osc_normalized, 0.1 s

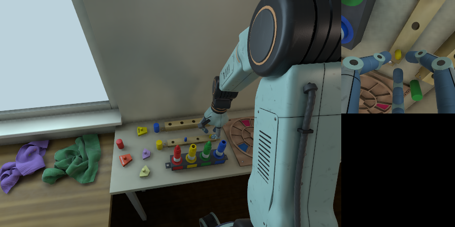R 344 -194 57, -1 0 -100, 94 -33 -1, 27, tips 0 -21 146, 19 11 146, -19 11 147. Base. Camera 44 173 661, 59 -32 -74, -47 -88 0

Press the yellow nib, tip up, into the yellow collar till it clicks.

[0.001, -0.001, -0.025, 0.000, 0.000, 0.000, 0.62, 0.000, 0.000, 0.000, 0.000, 0.000, 0.000, 0.000, 0.000, 0.000, 0.000, 0.000, 0.000]
